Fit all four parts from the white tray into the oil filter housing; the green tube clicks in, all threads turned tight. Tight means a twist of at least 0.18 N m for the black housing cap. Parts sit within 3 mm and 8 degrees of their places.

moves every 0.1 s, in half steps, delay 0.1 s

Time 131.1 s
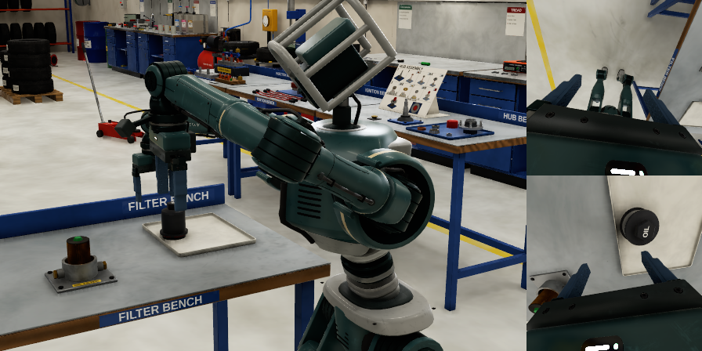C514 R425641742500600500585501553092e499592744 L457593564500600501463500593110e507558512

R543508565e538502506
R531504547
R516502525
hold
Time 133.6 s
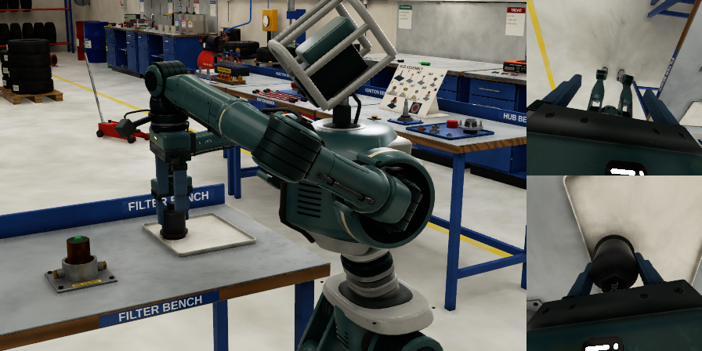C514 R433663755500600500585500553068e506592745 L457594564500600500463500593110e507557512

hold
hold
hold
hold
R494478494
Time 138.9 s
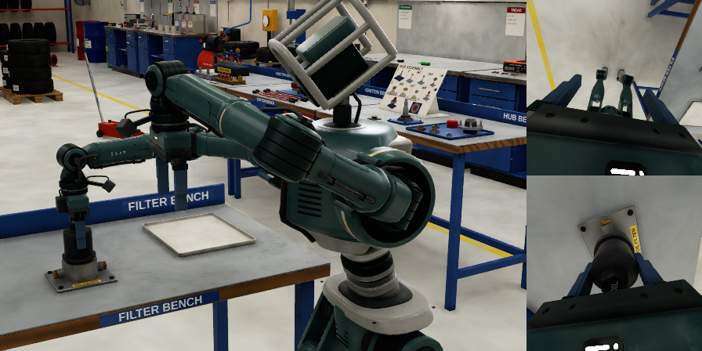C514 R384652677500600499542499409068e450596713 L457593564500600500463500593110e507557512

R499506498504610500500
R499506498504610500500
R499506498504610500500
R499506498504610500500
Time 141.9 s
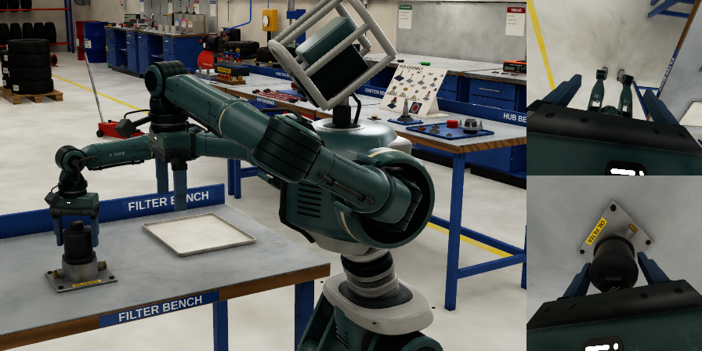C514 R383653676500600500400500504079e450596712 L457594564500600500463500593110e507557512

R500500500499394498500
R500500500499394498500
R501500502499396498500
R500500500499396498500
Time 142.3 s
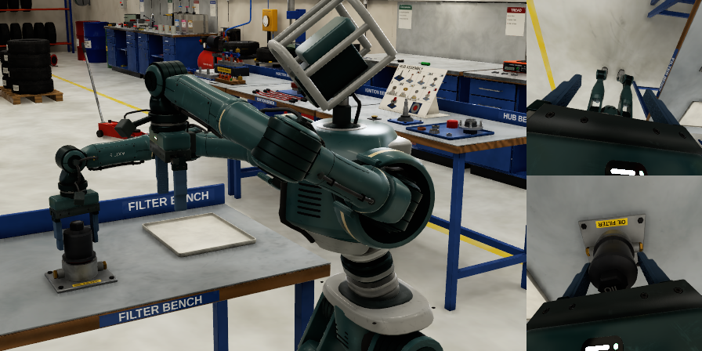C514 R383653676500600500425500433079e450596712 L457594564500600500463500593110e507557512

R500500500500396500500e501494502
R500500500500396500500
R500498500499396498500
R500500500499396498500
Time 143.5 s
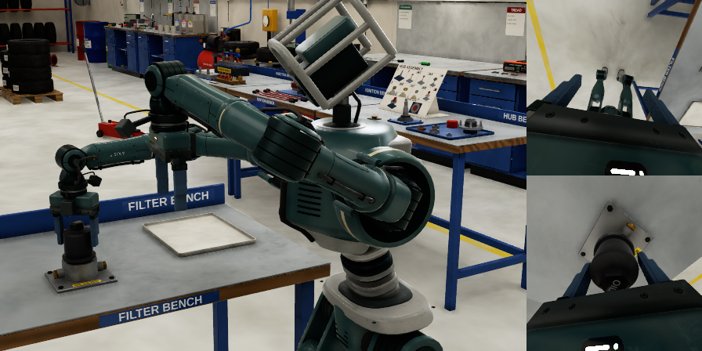C514 R384652677500600500599500487079e450596712 L457594564500600500463500593110e507557512

R500498500497396499500
R500500500499398498500
R500500500500428500500
R500500500500470500500
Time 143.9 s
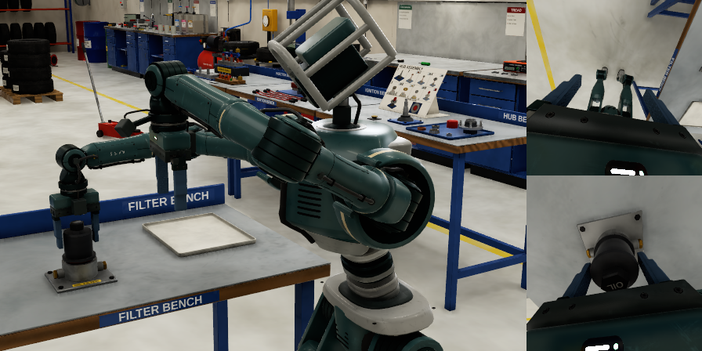C514 R384652677500600500581500559079e450595712 L457593564500600500463500593110e507558512

hold
R500500500500500500460
R500500500500502500460
R500500500500502500460
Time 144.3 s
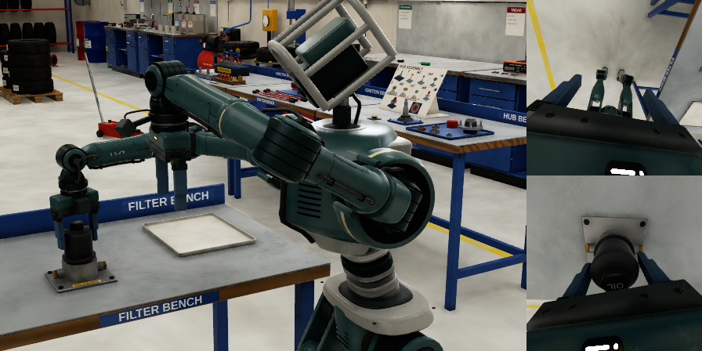C514 R384652677500600500572500569078e450595712 L457594564500600500463500593110e507558512

R499500498500500500460
R499500498500502500490
R499500498500534500490
R499500498500576500490
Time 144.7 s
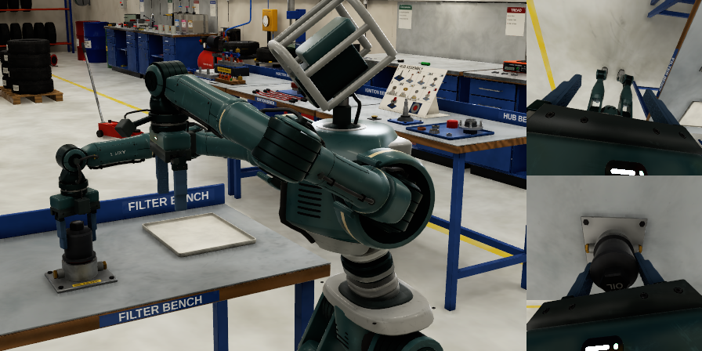C514 R384652677500600500573500569069e450595712 L457594564500600500463500593110e507558512

R499500498501600502500
R499500498501604502500
R499500498501604502500
R499500498501604502500
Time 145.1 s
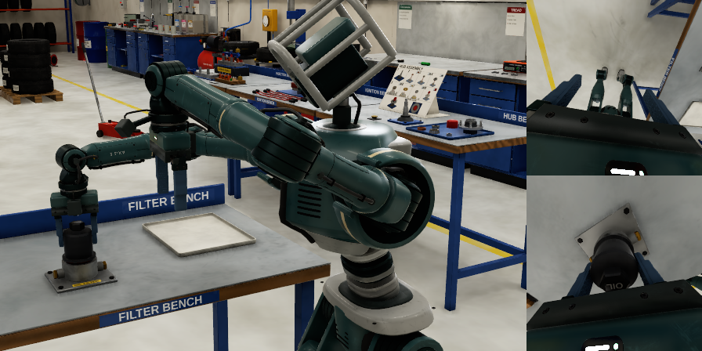C514 R384652677500600500599500512069e450595712 L457594564500600500463500593110e507558512

R500500500502604503500
R500500500502604503500e502494503
R500500500502604503500
R500500500504604503500
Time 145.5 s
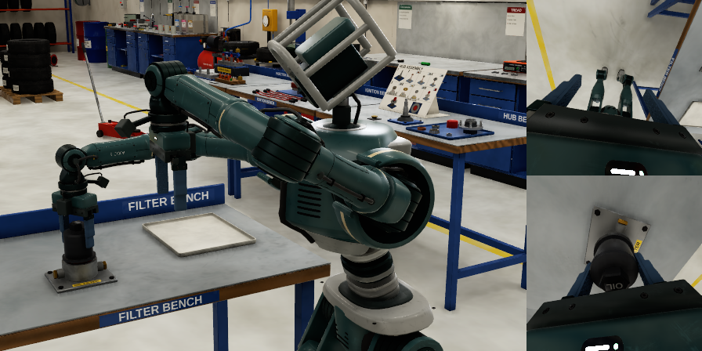C514 R384652677501600499580499440069e450596712 L457594564500600500463500593110e507557512

R500500500504604503500
R500500500504604503500
R500500500504606503500
R500500500505606502500
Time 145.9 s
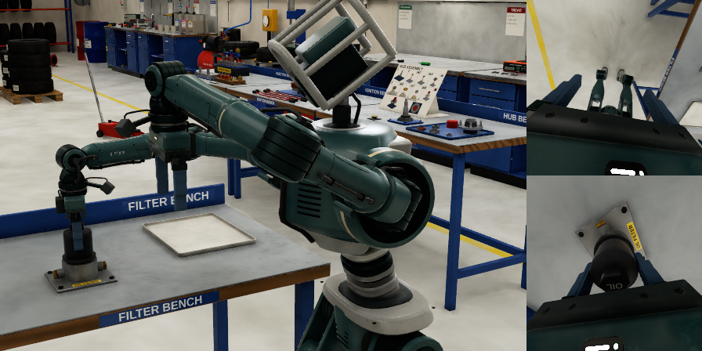C514 R384652677500600498517498402069e450596712 L457594564500600500463500593110e507557512

R500500500505606502500
R500500500504604500500e499494498
R500500500504604500500
R500500500504604500500
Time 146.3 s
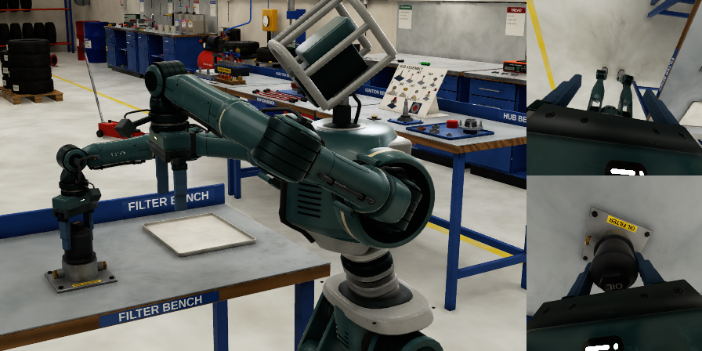C514 R384652677500600498452498412069e450596713 L457594564500600500463500593110e507557512

R500500500504606500500
R499500498503606498500
R499500498503604498500
R499500498503604498500
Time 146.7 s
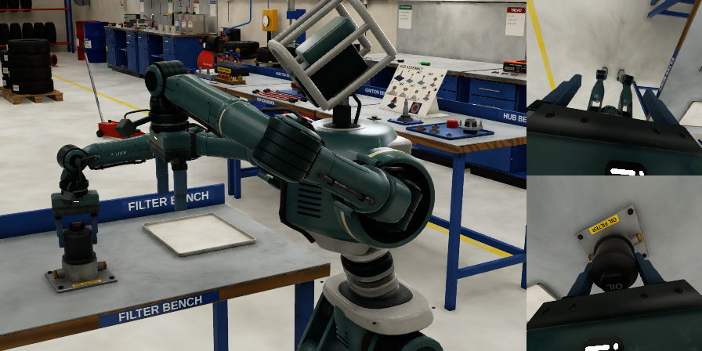C514 R384653677499600499402499479069e450596713 L457594564500600500463500593110e507557512

R499500498502604499500
R499500498502602499500e498496497
R499500498502570499500
R499500498502530499500
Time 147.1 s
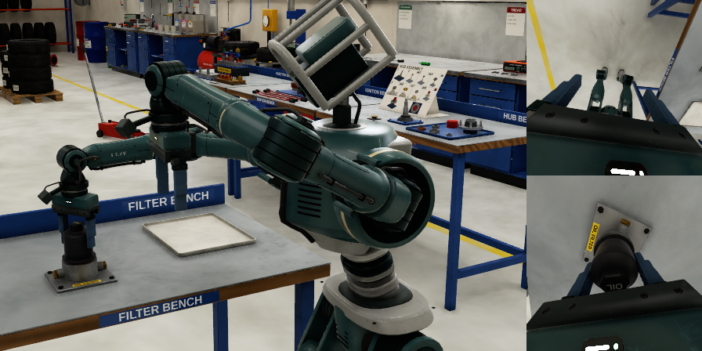C514 R384653677499600500410500543069e450596713 L457594564500600500463500593110e507557512

hold
hold
R499500498502500499510
hold
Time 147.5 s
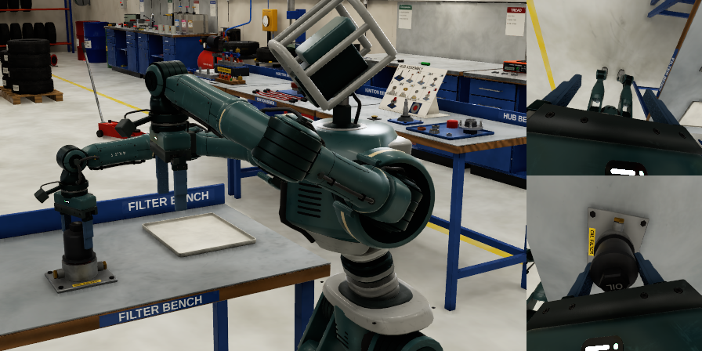C514 R384653677500600500422500563069e450596713 L457594564500600500463500593110e507557512

hold
hold
R500500500500484500500
R500500500500444500500
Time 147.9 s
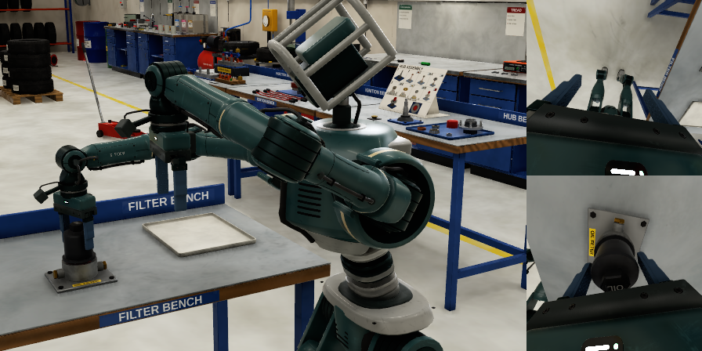C514 R384653676500600500422500563079e450596712 L457594564500600500463500593110e507557512

R500500500499410498500
R501500502499398498500
R500500500499396498500
R500500500499396498500
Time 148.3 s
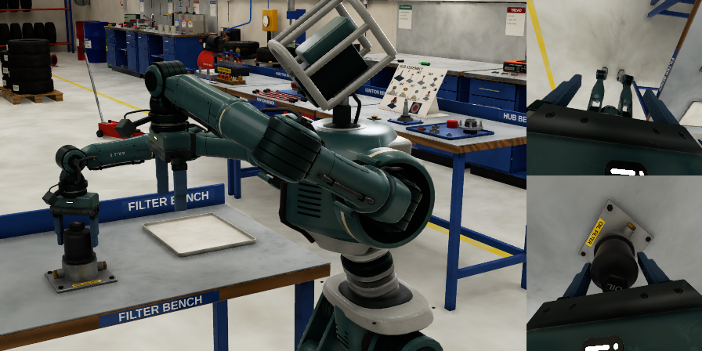C514 R384653677500600500401500513079e450596712 L457594564500600500463500593110e507557512

R500500500499394498500
R500500500499396498500
R500500500500396500500e501496502
R500500500500396500500
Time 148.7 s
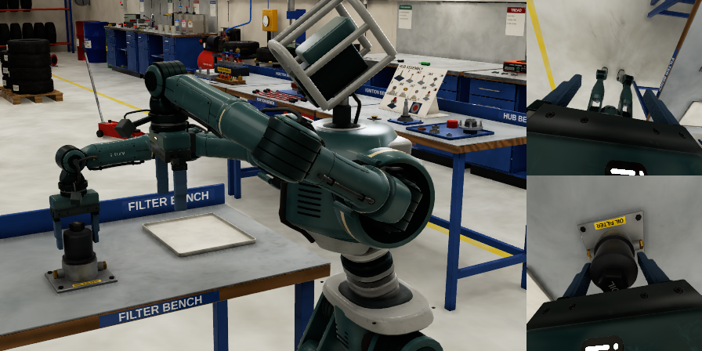C514 R384653677500600500419500441079e450596712 L457594564500600500463500593110e507557512

R500500500499396498500
R500500500499396498500
R500500500499394498500
R500500500499394498500
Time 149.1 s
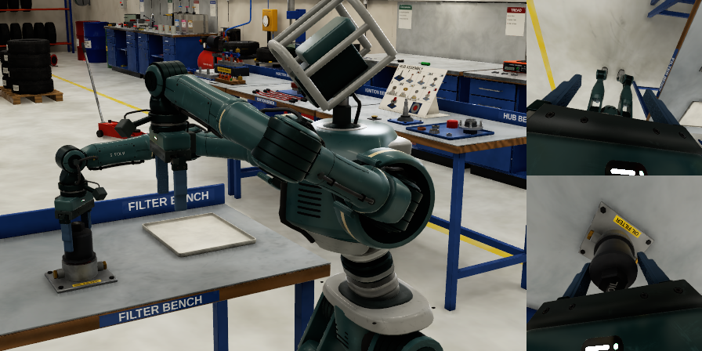C514 R384653676500600500482500402079e450596712 L457594564500600500463500593110e507557512

R500500500499396498500
R500500500499396498500e500496500
R500500500499396498500
R498500501497396499500
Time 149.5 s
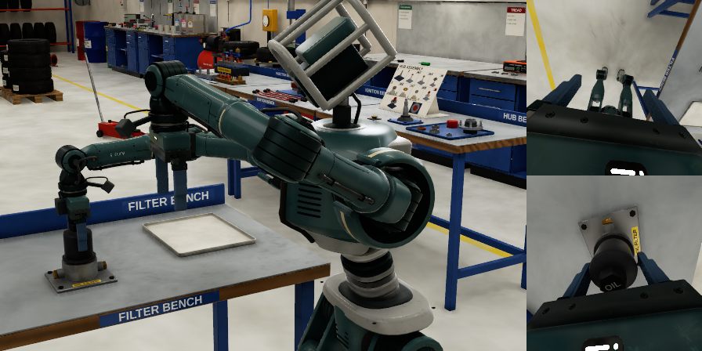C514 R384653676500600500555500417079e450596712 L457594564500600500463500593110e507557512

R500500500497396499500
R500500500499396498500
R500500500500396500500
R500500500500394500500
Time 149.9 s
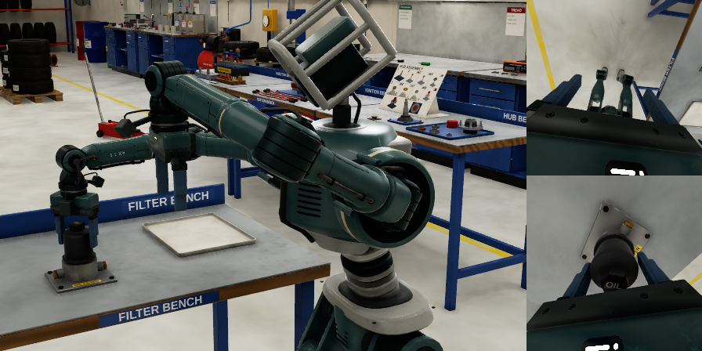C514 R384653677500600500597500478079e450596712 L457594564500600500463500593110e507557512

R501500502499394498500e501494502
R500500500499396498500
R500500500499412498500
R500500500500450500500
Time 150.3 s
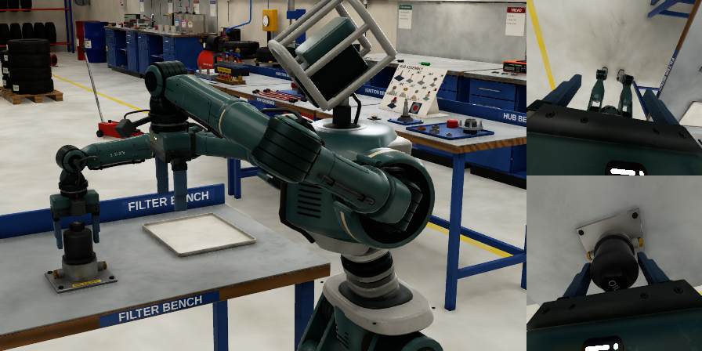C514 R384653677500600500586500552079e450595712 L457594564500600500463500593110e507558512

R500500500500484500500
hold
R500500500500500500460
R500500500500500500460
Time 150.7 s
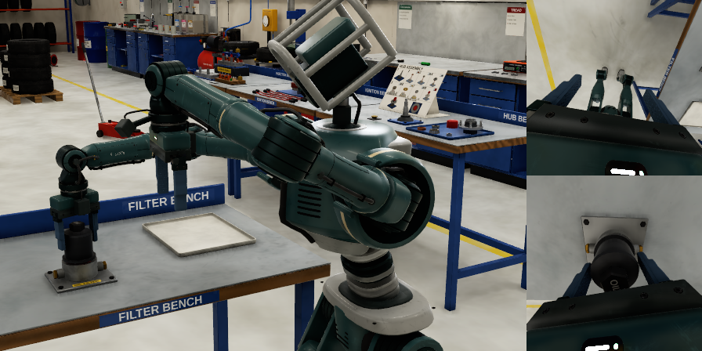C514 R384653677500600500572500569079e450595712 L457594564500600500463500593110e507558512

R500500500500500500460
R500500500500502500460
R499500498500500500490
R499500498500500500490
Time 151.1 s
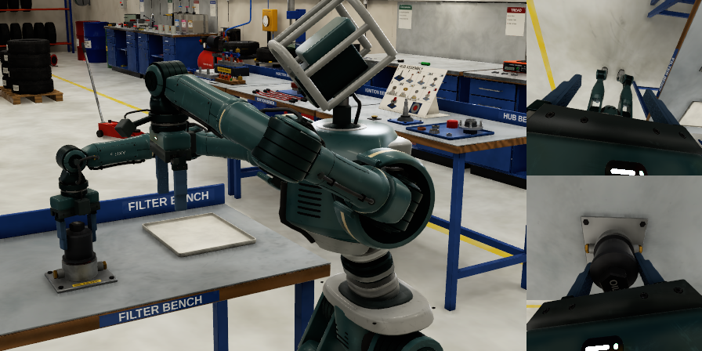C514 R384653677500600500572500569069e450595712 L457594564500600500463500593110e507558512

R499500498500516500490
R499500498500556500500
R499500498501588502500
R499500498501602502500
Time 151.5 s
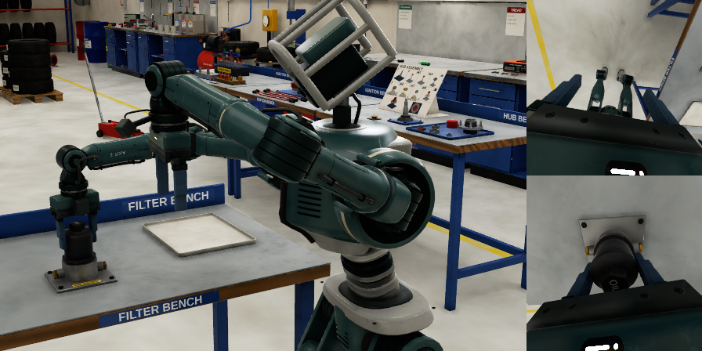C514 R384653677500600500578500562069e450595712 L457594564500600500463500593110e507558512

R499500498501604502500
R499500498501604502500
R499500498501604502500e501492502
R500500500503604501500
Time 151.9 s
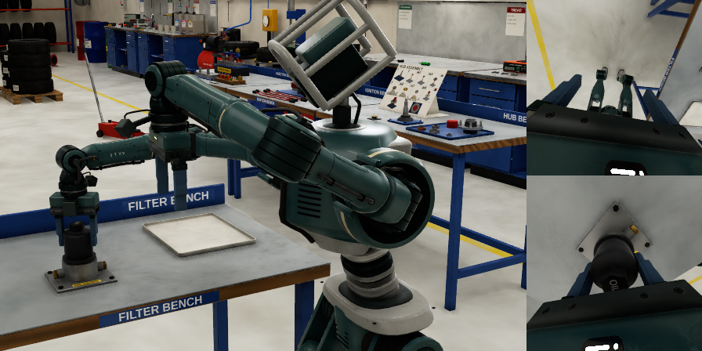C514 R384653677500600499600500494069e450596712 L457594564500600500463500593110e507558512

R500500500504606503500
R500500500504606503500
R499500498504606503500
R500500500504604503500
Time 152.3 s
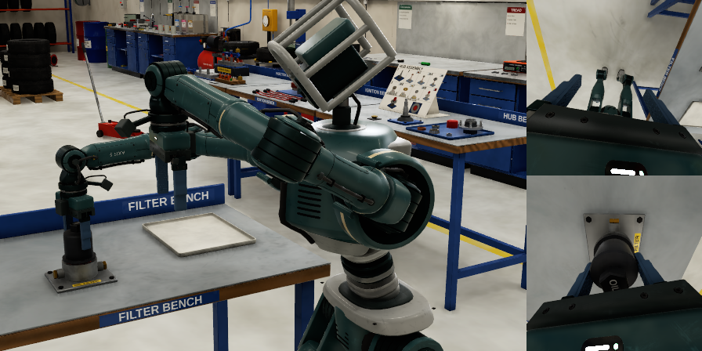C514 R384653677501600499567499426069e450595712 L457594564500600500463500593110e507558512

R500500500504604503500
R500500500505604502500
R500500500505604502500
R500500500505604502500
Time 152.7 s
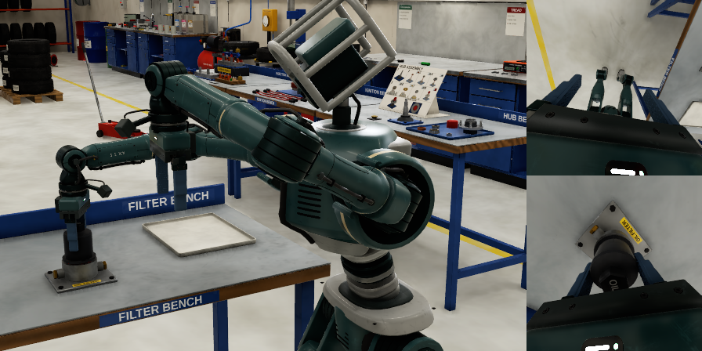C514 R384653677500600498498498400069e450596712 L457594564500600500463500593110e507558512

R500500500505606502500
R500500500504604500500e495492496
R500500500504604500500
R500500500504604500500
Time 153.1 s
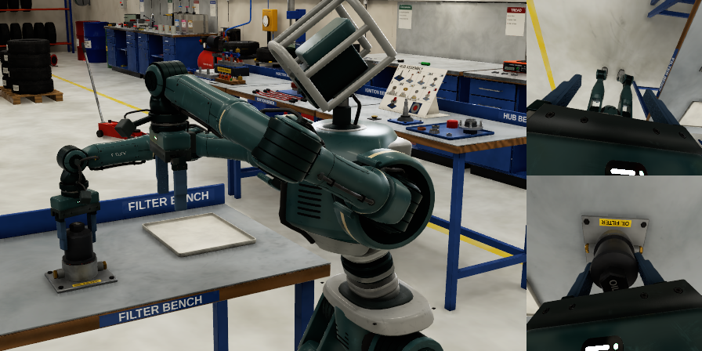C514 R384653677499600498429498430069e450596713 L457594564500600500463500593110e507558512

R499500498503604498500
R499500498503604498500
R499500498503604498500
R499500498503604498500
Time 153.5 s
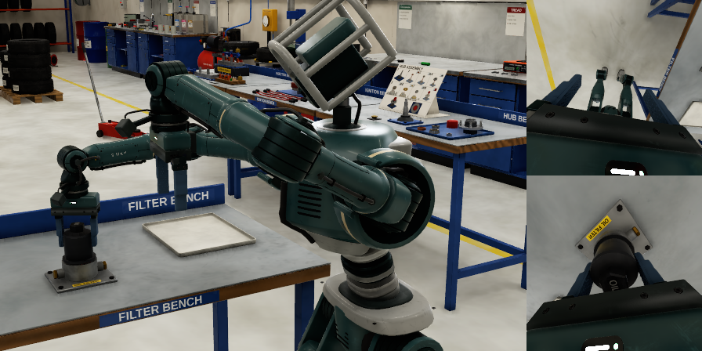C514 R384653677499600499400499507069e450596713 L457594564500600500463500593110e507558512

R499500498502588499500
R499500498502552499500
hold
hold
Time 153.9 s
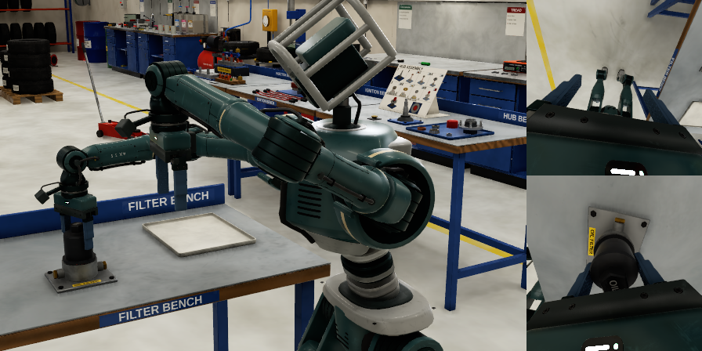C514 R384653677500600500422500562069e450596713 L457594564500600500463500593110e507558512

R500500500500500500500
hold
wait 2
R499500498500500500510
hold
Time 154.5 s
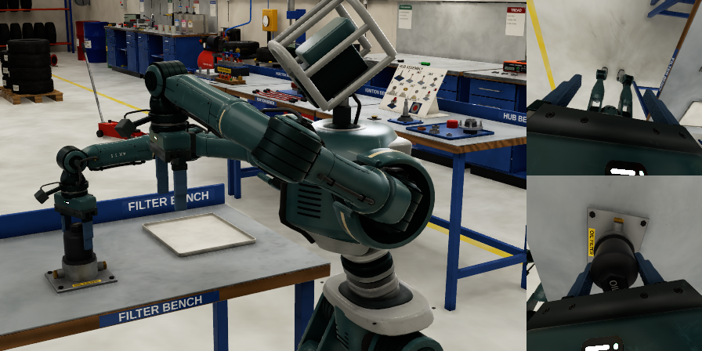C514 R384653677500600500423500563069e450596713 L457594564500600500463500593110e507558512

R500500500
hold
hold
R500500500502472499500
R500500500501430497500
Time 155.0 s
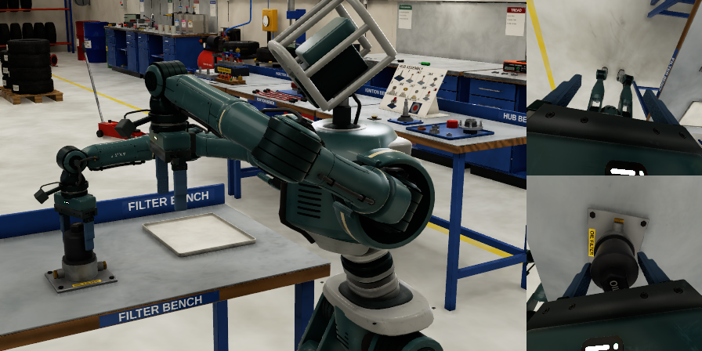C514 R384653677499600500423500563079e450596713 L457594564500600500463500593110e507558512

R499500498499404498500
R500500500499398498500
R500500500499394498500
R500500500499396498500
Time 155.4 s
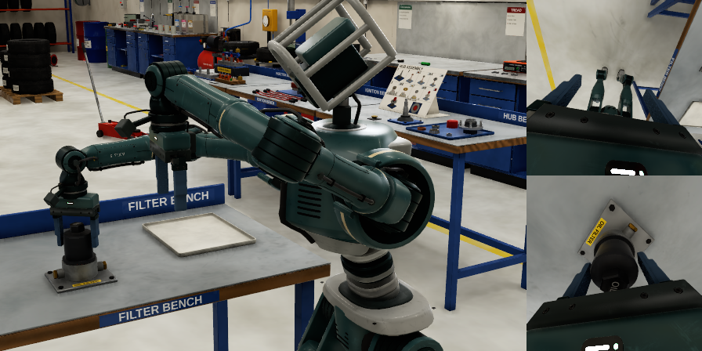C514 R384653676500600500402500517079e450596712 L457594564500600500463500593110e507558512

R500500500500396500500
R500500500500394500500
R500500500499396498500
R500500500499396498500
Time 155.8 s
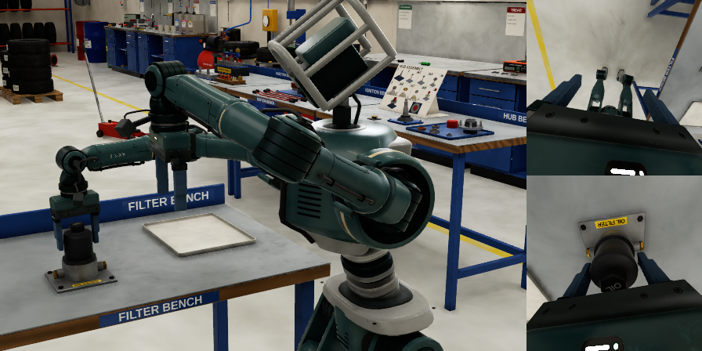C514 R384653677500600500423500436079e450597712 L457594564500600500463500593110e507558512

R500500500499396498500e501490502
R500500500499396498500
R498498501499396498500
R500500500499394498500
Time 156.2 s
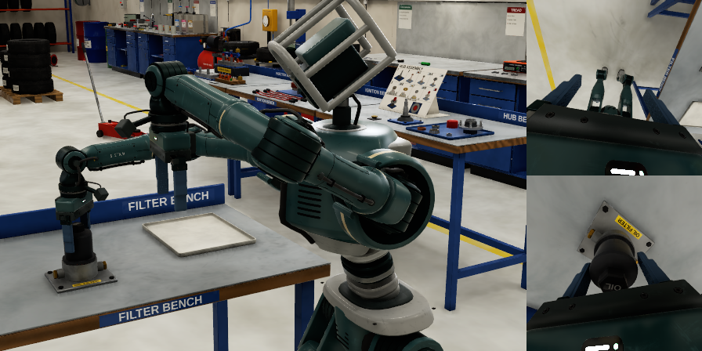C514 R384653677500600500488500401079e450596712 L457594564500600500463500593110e507558512

R500502500499394498500
R500500500499396498500
R500500500499396498500
R500500500497396499500
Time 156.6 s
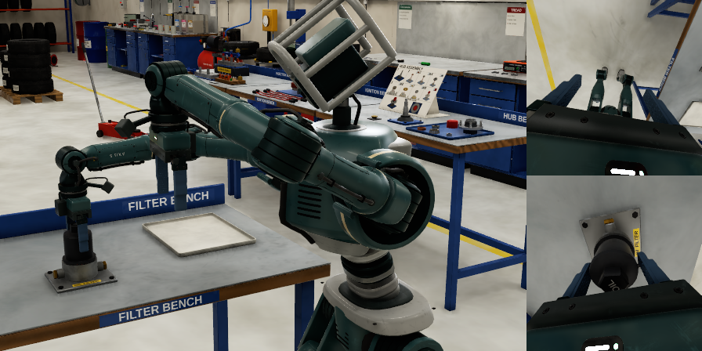C514 R384653677500600500560500420079e450596712 L457594564500600500463500593110e507558512

R500500500497396499500
R500500500499396498500
R500500500500396500500
R500500500499396498500
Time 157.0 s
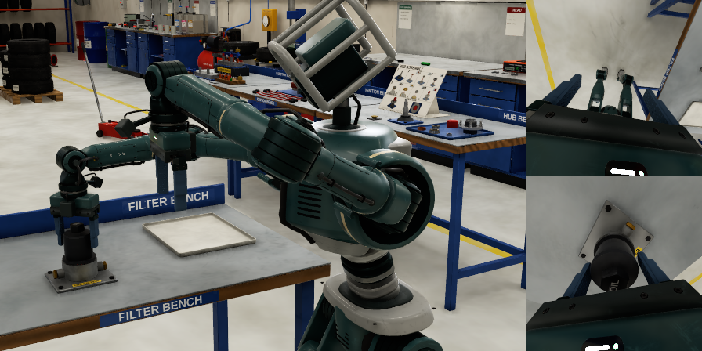C514 R384653677500600500599500484079e450596712 L457594564500600500463500593110e507558512

R500500500499396498500
R500500500499396498500e500492500
R500500500500420500500
R500500500500462500500
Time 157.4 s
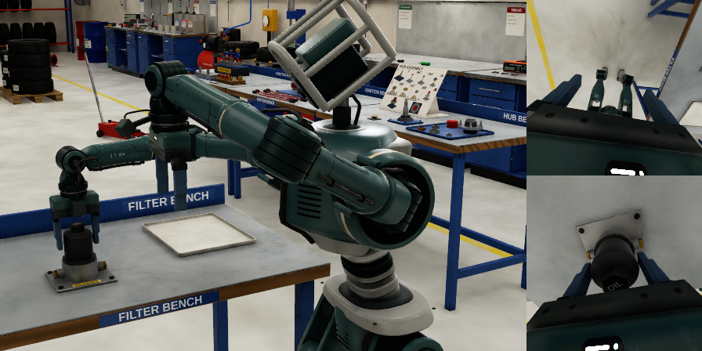C514 R384653677500600500583500556079e450596712 L457594564500600500463500593110e507558512

hold
R500500500500500500460
R500500500500500500460
R500498500500500500460
